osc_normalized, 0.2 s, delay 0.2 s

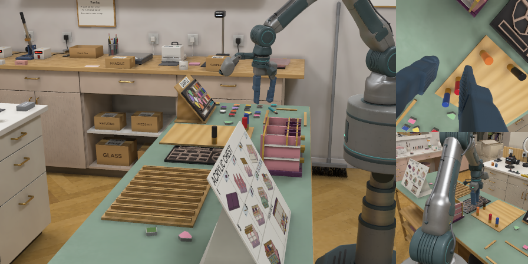R 489 336 1036, 5 -2 -100, 86 51 3, 35. Base. Camera 72 2250 1522, 31 -90 -30, -95 -33 -1

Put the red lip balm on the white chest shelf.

[0.180, -0.162, -0.130, 0.020, 0.024, -0.214, 0.22, 0.000, 0.000, 0.000]
